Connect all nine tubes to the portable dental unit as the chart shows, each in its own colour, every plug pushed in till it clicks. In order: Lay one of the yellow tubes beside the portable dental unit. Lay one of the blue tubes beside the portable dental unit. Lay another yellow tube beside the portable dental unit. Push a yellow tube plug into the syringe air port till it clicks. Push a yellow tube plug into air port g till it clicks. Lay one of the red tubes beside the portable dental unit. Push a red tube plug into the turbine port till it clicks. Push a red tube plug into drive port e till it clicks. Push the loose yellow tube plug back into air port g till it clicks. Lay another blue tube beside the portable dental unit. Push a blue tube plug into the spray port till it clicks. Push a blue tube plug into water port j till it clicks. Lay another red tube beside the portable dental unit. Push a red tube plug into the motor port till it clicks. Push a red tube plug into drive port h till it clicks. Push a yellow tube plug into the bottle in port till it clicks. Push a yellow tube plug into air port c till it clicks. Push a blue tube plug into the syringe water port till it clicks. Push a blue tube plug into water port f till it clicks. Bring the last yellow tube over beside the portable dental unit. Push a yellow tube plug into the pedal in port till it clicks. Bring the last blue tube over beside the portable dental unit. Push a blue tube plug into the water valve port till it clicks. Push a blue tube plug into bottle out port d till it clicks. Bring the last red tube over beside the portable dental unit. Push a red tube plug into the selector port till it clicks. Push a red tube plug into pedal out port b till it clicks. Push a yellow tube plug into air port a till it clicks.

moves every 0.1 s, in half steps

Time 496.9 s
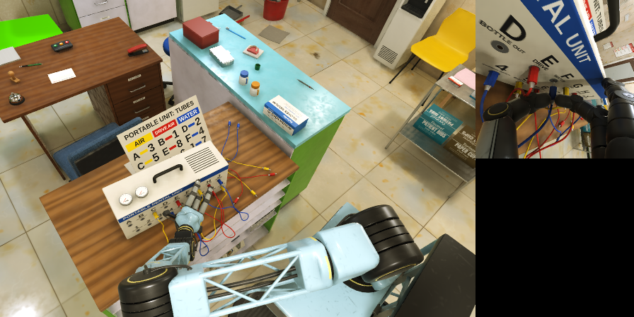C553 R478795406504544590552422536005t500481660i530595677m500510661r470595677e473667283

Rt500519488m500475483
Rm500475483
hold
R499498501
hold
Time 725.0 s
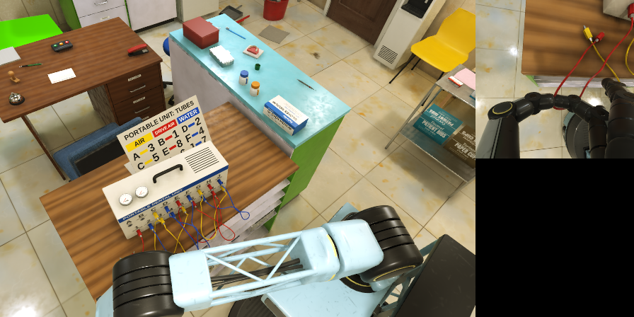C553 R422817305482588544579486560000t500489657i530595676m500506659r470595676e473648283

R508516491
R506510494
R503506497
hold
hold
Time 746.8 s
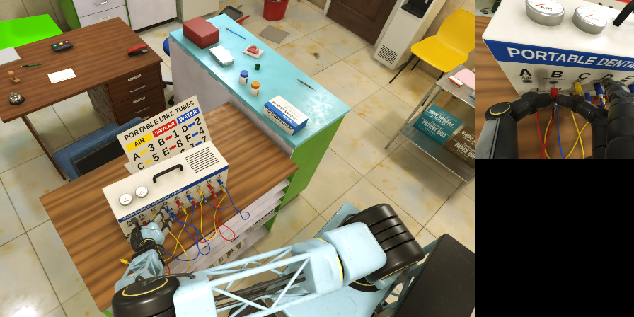C553 R434795378474566570587484547005t500483660i530595677m500512661r470595676e476651273

R500500500
R501500501501500501500
hold
R500498500
hold
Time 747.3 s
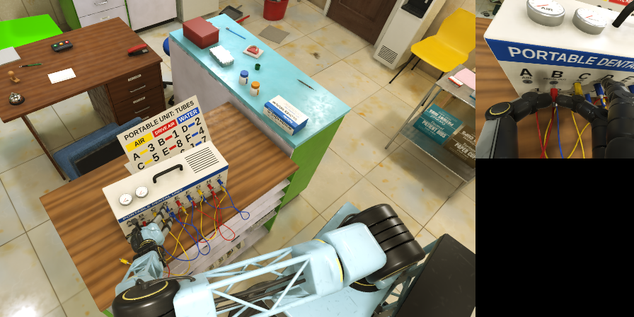C553 R434795378474565571587484547005t500483660i530595677m500512661r470595676e476652272

hold
hold
hold
R499498499499498499500
hold
hold
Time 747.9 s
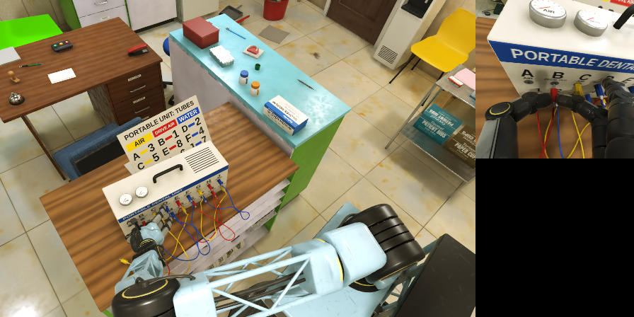C553 R434794378473566571586484548005t500483660i530595677m500512661r470595676e476651273

hold
hold
R500500503
R500500506
R500500506501500501500
R497500506m500485492
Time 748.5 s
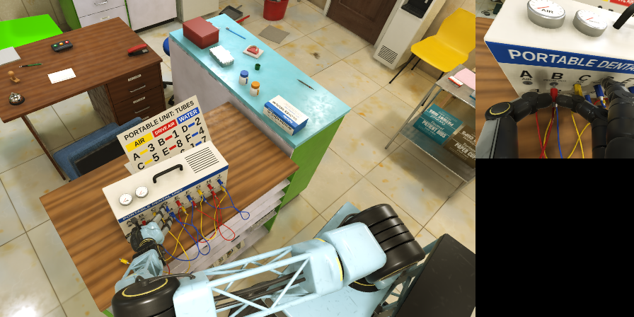C553 R434794378473565571587484547005t500483660i530595677m500512661r470595676e476651273

R494500506t500512493m500483490
R495500509t500514491m500481488
R495500511t500515490m500479486
R495498511t500517489m500476484
Rt500518488m500474482e499500504
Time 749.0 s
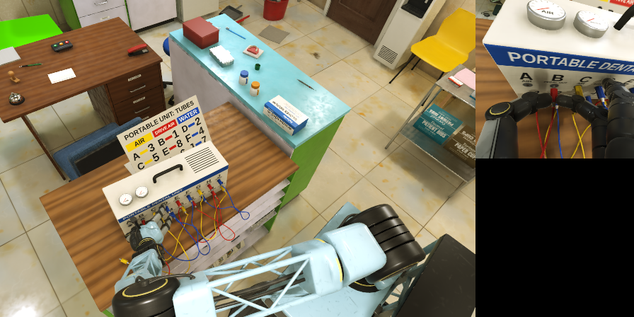C553 R433795379474565571587484547005t500483660i530595676m500512661r470595676e476652274

hold
hold
hold
R500500506499496499500
R500500503499494499500
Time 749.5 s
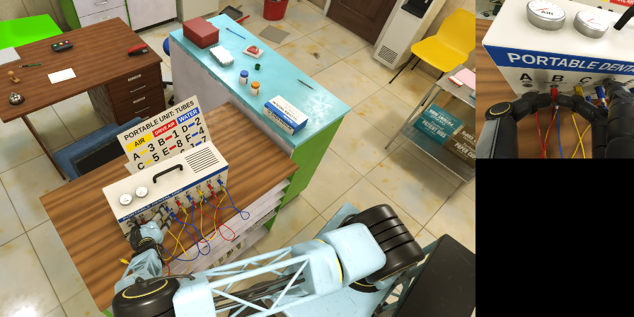C553 R433795379474565571587484547005t500483660i530596676m500512661r470595676e476652273

R500500506
R499500507
R496500510
R496500513
hold
hold
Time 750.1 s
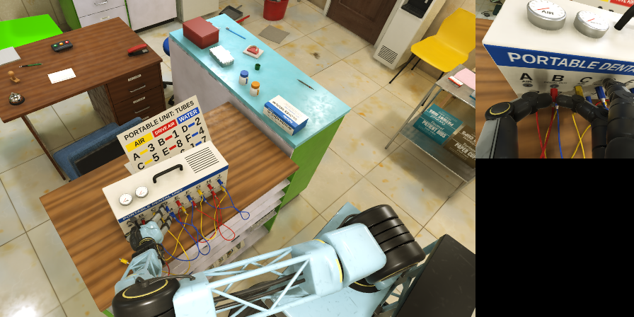C553 R433795379473565571587484547005t500483660i530596676m500512661r470595676e476652274

R499500507
R503500503i500499500m500475483
Rt500513491i500505498m500481488r500507496
Rt500505495i500512493m500494495r500519489
Rt500498498i500524485m500504499r500521488
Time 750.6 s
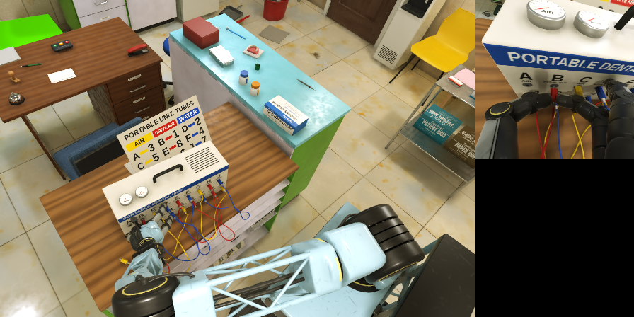C553 R433795379473565571586484548006t500483660i530601674m500512661r470600674e475652275

Rt500497498i500518488m500505499r500522486
R501498501i500516488m500506500r500521485
Ri500509493m500503500r500521483
Rr500520482
R510498501r500521481
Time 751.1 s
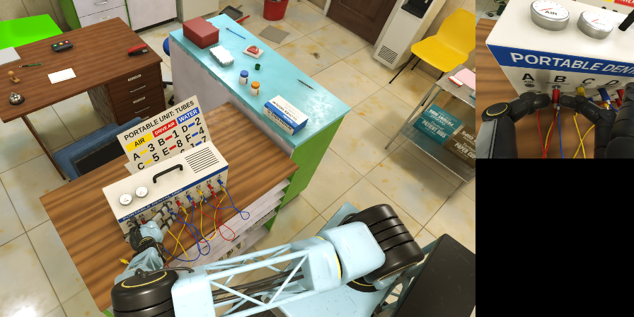C553 R432795379471566570586485549014t500481658i530624657m500518660r470615665e475650277

R515498495504498499500r500522479
R520500485507496501500r500521479
R515504481507494504500r500501499
R514510486507494504500r500492509e507524476
R508516494506496503500r500490510e505530480
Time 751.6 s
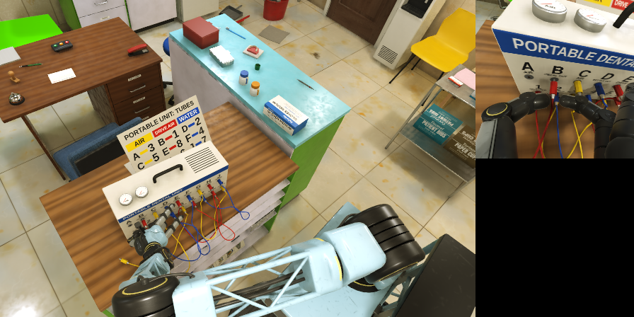C553 R436796376467561572584484552014t500480658i530625657m500518660r470631651e476653273

R504520499e500522497
Rr500499501e497510506
R500504503r500502498
hold
Rt500502500m500498500
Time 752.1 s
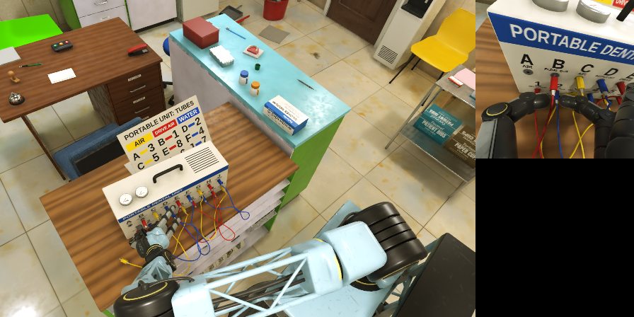C553 R436799376466560572584484552014t500480658i530625657m500518660r470622660e476656273

Rt500500501m500499500
Rt500504498i500498501m500494497r500502498
Rt500501500i500500499m500499500r500504497
Ri500501499m500499500
Rt500505498i500498502m500492497r500501499
